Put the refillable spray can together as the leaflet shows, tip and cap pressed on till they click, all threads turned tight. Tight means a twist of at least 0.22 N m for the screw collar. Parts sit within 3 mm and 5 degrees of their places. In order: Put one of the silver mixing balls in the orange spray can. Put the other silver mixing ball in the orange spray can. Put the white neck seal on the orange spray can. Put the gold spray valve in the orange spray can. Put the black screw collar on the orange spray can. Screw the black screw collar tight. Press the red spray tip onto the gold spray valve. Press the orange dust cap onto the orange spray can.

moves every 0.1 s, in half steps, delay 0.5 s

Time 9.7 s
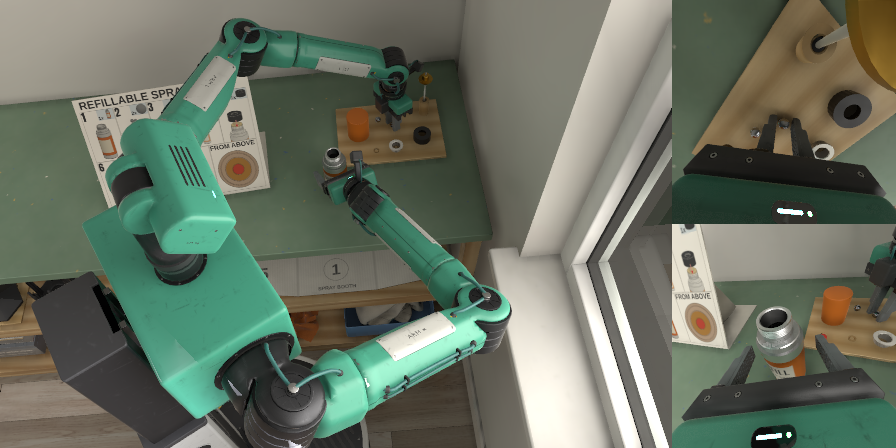C558 R473807488459542581589500545080e542761364 L511825532500600500556500417015e427733513

R510496473 L500462497
R519494454 L497436489
R527494437 L489414474
R530494428e519494468 L481410455e470448510
R529498427e533486437 L471422430
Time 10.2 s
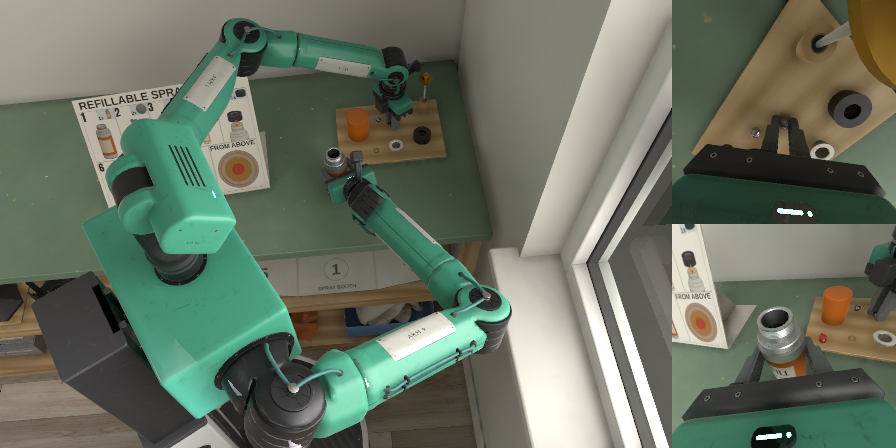C558 R473807487459542581589500545057e542761364 L511825532500600500556500417014e427733513

R526498435e526490441 L465442413
R522500448 L461456403
R513500468 L460464399
R504500484 L461466398
L460466399
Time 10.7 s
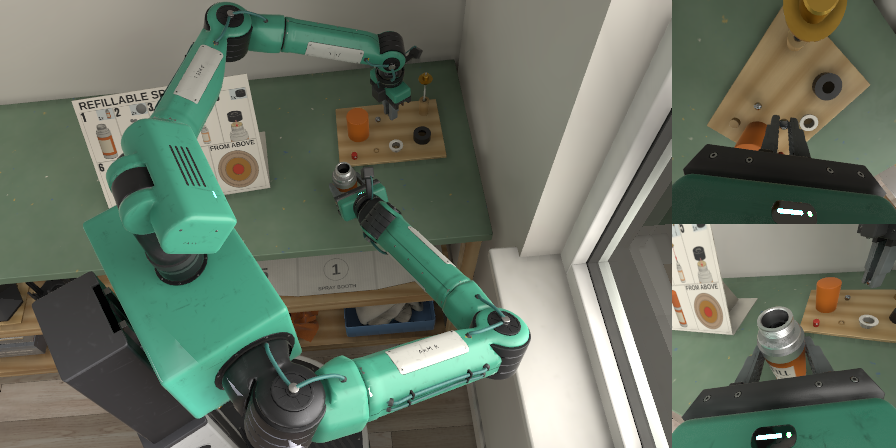C558 R480806474460542581589500545057e549761353 L509807526500600501555500417014e421723515

L460466396
L461464398e496480499
L461464398e500476497
L460466399e503478497
L460466399e510482496
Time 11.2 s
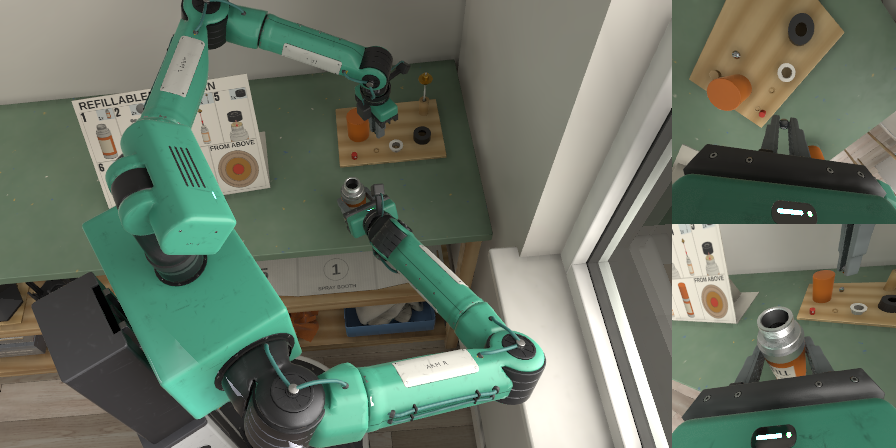C558 R484807465459542581589500545057e553761342 L500798504500600501556501417014e412715517

L467470412497500500500e514484494
L474478430
L483486457
L492492480
hold
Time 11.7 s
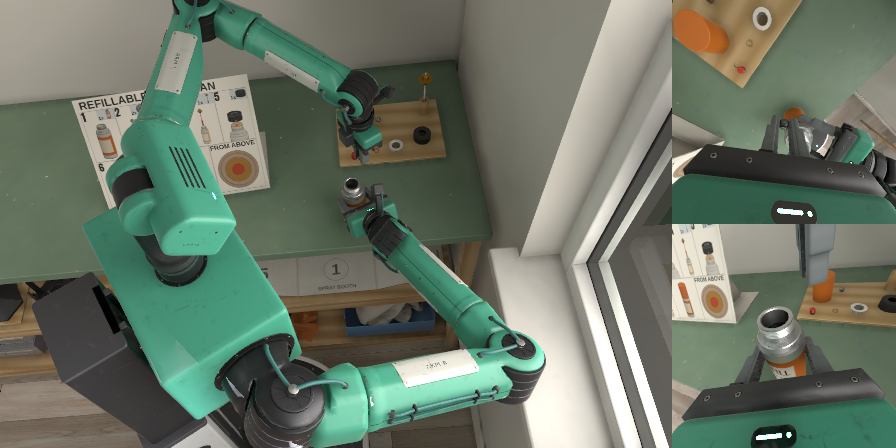C558 R484807465459542581589500545057e553761342 L490788475500600501556501417014e409710516

hold
hold
hold
hold
R499496496 L500498494
